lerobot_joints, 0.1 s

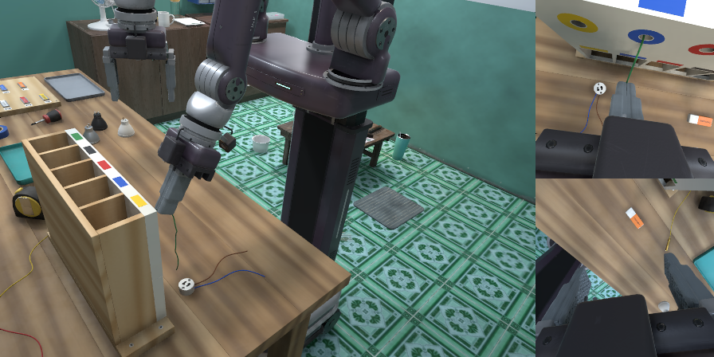R joints -23 37 -9 108 0 44 -36, 443 -25 283, 0 1 -100, 85 -52 0, 94. L joints -1 44 4 119 4 -16 -2, 518 182 170, 49 1 -87, 0 -100 0, 0. Torso joints 781. Base. Camera 754 645 564, -60 -59 -54, -74 67 9
{"right_j1.pos": -23.2, "right_j2.pos": 36.7, "right_j3.pos": -9.4, "right_j4.pos": 108.3, "right_j5.pos": 0.3, "right_j6.pos": 44.0, "right_j7.pos": -35.7, "right_grip.pos": 100, "left_j1.pos": -1.5, "left_j2.pos": 43.5, "left_j3.pos": 4.1, "left_j4.pos": 119.0, "left_j5.pos": 3.9, "left_j6.pos": -16.2, "left_j7.pos": -2.4, "left_grip.pos": 0, "t1.pos": 781.0, "forward.pos": 0.0, "left.pos": 0.0, "turn_left.pos": 0.0}

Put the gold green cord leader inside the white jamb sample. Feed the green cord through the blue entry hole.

{"right_j1.pos": -23.2, "right_j2.pos": 36.7, "right_j3.pos": -9.4, "right_j4.pos": 108.3, "right_j5.pos": 0.4, "right_j6.pos": 44.0, "right_j7.pos": -35.7, "right_grip.pos": 100, "left_j1.pos": -1.6, "left_j2.pos": 44.7, "left_j3.pos": 6.4, "left_j4.pos": 120.0, "left_j5.pos": 2.4, "left_j6.pos": -25.8, "left_j7.pos": -0.6, "left_grip.pos": 0, "t1.pos": 781.0, "forward.pos": 0.1, "left.pos": -0.2, "turn_left.pos": 0.0}
